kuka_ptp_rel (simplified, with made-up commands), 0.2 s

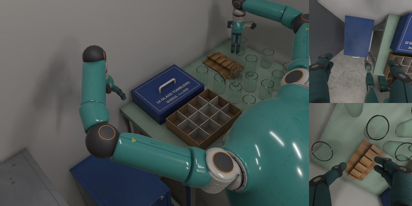R joints 84 90 -57 77 98 -92 -116, 518 -503 920, -1 3 -100, -56 83 3, 65, tips 0 -42 145, 12 40 146, -12 40 146. L joints 133 72 -89 84 -67 98 -49, 540 254 1075, 0 0 -100, 0 -100 0, 126, tips 0 75 145, 12 -74 147, -12 -74 147. Torso joints 410. Base. Camera -235 689 1968, 53 -45 -72, -70 -70 -8

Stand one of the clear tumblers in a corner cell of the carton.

R: PTP_REL {A1 1.72, A2 -4.25, A3 0.16, A4 -14.05, A5 -2.98, A6 -1.71, A7 -15.03}
R: GRIP(65.3)
L: PTP_REL {A1 -0.05, A2 0.01, A3 -0.02, A4 0.06, A5 0.00, A6 -0.05, A7 0.02}
